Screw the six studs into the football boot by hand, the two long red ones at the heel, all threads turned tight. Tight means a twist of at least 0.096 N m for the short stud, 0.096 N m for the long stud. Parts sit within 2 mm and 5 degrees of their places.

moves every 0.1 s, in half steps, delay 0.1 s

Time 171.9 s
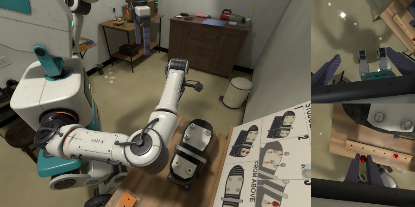C544 R519622357500600501463501407018e495573287 L484572419500600500536500407128e415528436

R501434437497478501500e473460461
R500456417497480501500e467474442
R499480405500480500500e464492430
R499494401500478500500e466512426
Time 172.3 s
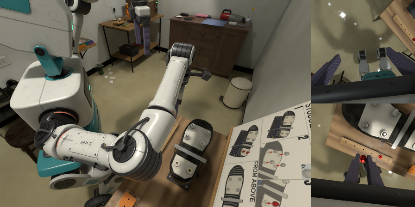C544 R519612342500600500476500403018e488568275 L484572419500600500536500407128e415528436

R499500401499478502500e468522432
R499500401499480502500e467524438
R499500401497480501500
R500502403498478499500
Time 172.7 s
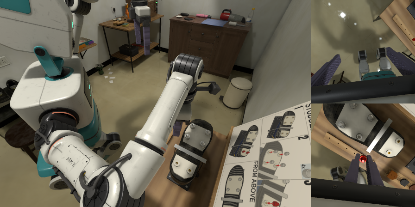C544 R519612320500600501493501400018e480574260 L484572419500600500536500407128e415528436

R500508417498478499500
R500512435498480499500
R500518464497484501500
R500522487499488502500
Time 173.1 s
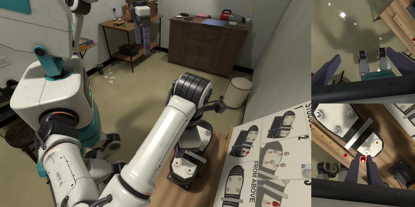C544 R519614303500600501509501400018e474579252 L484572419500600500536500407128e415528436

R499514497500492500500
R500504500
hold
hold
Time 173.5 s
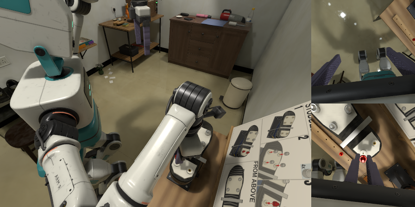C544 R519616302500600500514500401018e473580251 L484572419500600500536500407128e415528436

hold
R500504500
R502510501
R503512499
R501512498
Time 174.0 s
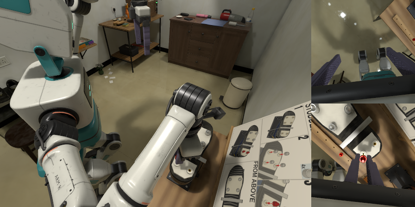C544 R519618302500600500513500401018e473581251 L484572419500600500536500407128e415528436

R500512500
R500510500
R500510500
R500512500
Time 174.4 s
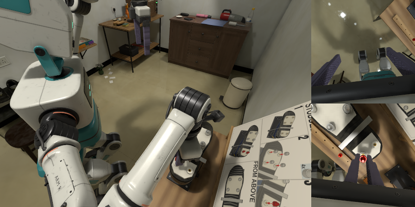C544 R519620302500600500513500401018e473582251 L484572419500600500536500407128e415528436

R500512500
R500510500
R500510500
R500512500
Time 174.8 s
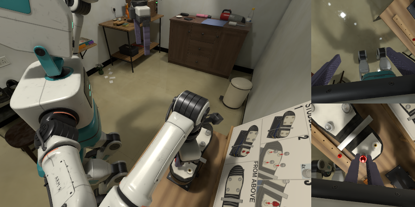C544 R519623302500600500514500401018e472583250 L484572419500600500536500407128e415528436

R500512500
R500510500
R500510500
R500512500
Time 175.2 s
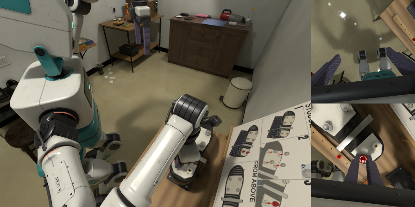C544 R519625302500600500513500401018e472584250 L484572419500600500536500407128e415528436

R500510500
R500500500
hold
hold
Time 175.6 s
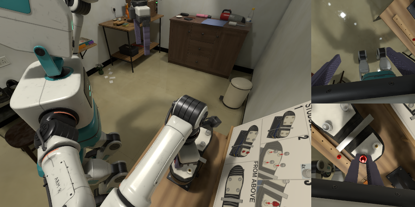C544 R519626302500600500513500401018e472584249 L484572419500600500536500407128e415528436

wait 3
R500500500500504500500
R500500500500520500500
R500500500500542500500
R500500500499572502500
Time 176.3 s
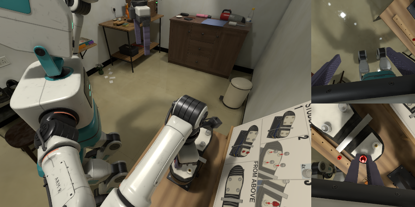C544 R519626302500600500497500400018e472584249 L484572419500600500536500407128e415528436

R500500500499596502500
R500500500500606500500
R500500500498608499500e496494498
R500500500498608499500
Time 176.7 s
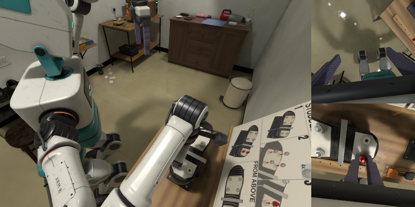C544 R519626302500600500435500424018e472583250 L484572419500600500536500407128e415528436

R500500500500608500500
R500500500500610500500
R500500500500610500500
R500500500500608500500e496494498
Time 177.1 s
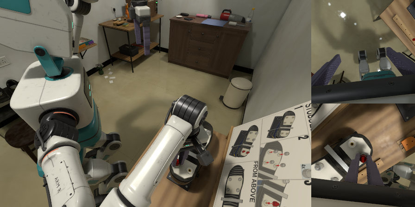C544 R519626302500600500400500498018e472583249 L484572419500600500536500407128e415528436

R502500501500608500500
R502500501500608500500
R502500501500608500500
R502500501500610500500
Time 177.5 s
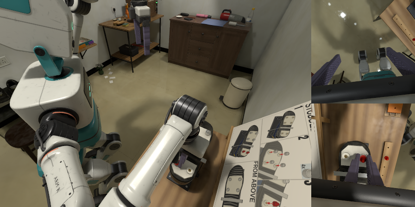C544 R519626302500600500431500573018e472583249 L484572419500600500536500407128e415528436

R502500501500610500500e496494498
R502500501500608500500
R502500501500608500500
R503500499500608500500
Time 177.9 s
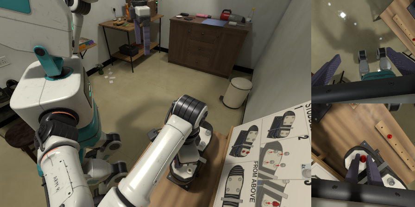C544 R519626302500600500508500600018e472582249 L484572419500600500536500407128e415527436

R503500499500608500500
R503500499500610500500e496496498
R503500499498610499500
R501500498498608499500
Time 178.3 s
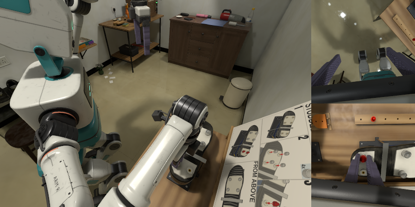C544 R519626302500600500585500552018e471582249 L484572419500600500536500407128e415528436

R501500498500604500500
R501500498500584500500
R501500498500558500510
R501500498500530500500e499492502
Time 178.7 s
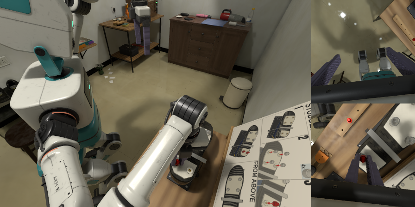C544 R519626302500600500600500495018e471582249 L484572419500600500536500407128e415528436

hold
hold
R500500500
hold
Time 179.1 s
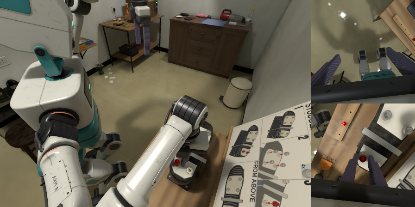C544 R519626302500600501599500487028e471581249 L484572419500600500536500407128e415528436

R500500500500494500500
R500500500500466500500
R500500500500432500500
R500500500500408500500
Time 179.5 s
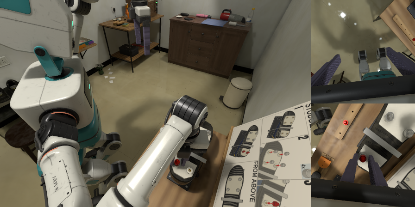C544 R519626302500600501600500506028e471581249 L484572419500600500536500407128e415528436

R500500500500398500500
R500500500500394500500
R500500500500390500500e500498500
R500500500500390500500
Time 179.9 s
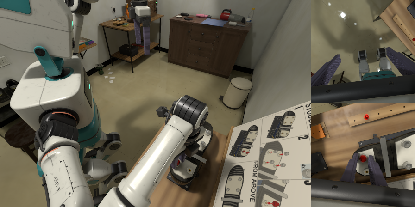C544 R519626302500600500566500575028e472582249 L484572419500600500536500407128e415528436

R500500500501392498500
R500500500501392498500
R500500500500392500500
R500500500500392500500e498496499
